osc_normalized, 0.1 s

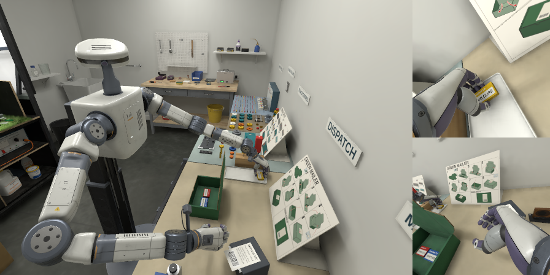R 541 -246 134, -1 79 -62, 100 1 0, 36, tips 15 21 124, 21 73 125, 4 72 125, -13 73 122, -27 75 109. L 765 268 19, 0 0 -100, -100 -4 0, 33, tips 16 -21 125, 21 -69 126, 4 -69 125, -13 -67 122, -27 -70 110. Base. Camera 592 -765 812, -15 87 -47, 98 17 1

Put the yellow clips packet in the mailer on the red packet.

[0.000, 0.000, 0.000, 0.000, 0.000, 0.000, 0.24, 0.000, 0.000, 0.000, 0.000, 0.000, 0.000, 0.000, 0.000, 0.000, 0.000, 0.000, 0.000, 0.000, 0.000, 0.000, 0.000, 0.000, 0.000, 0.000, 0.000, 0.000, 0.65, 0.001, -0.017, -0.002, 0.000, 0.007, -0.003, 0.000, 0.011, 0.001, -0.001, 0.008, 0.001, 0.000, 0.000, 0.000, 0.000, 0.000, 0.000]
